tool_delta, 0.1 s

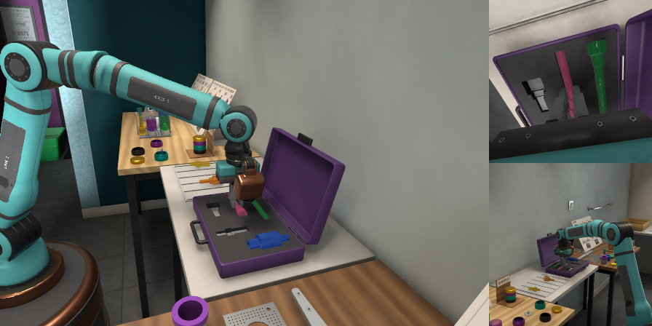R -6 403 725, 0 100 0, 94 0 34, 12. Camera 452, 1 37 93, 100 -4 0

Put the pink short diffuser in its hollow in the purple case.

R500500501500500500515
